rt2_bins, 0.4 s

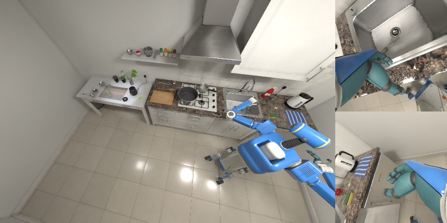R 497 -155 251, 17 94 -28, 81 -29 -50, 26, tips 15 26 125, 24 67 126, 6 68 125. L 192 514 237, -13 -56 -82, -18 -80 57, 81, tips 15 1 124, 24 -95 125, 7 -95 125. Base. Camera -1052 80 1569, 16 51 -85, 95 -32 -2

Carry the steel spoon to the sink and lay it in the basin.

0 128 128 128 128 128 128 184 128 128 128 128 128 128 128 128 128 122 117 130 128 128 128 34 128 128 128 128 128 128 128 128 128 128 128 128
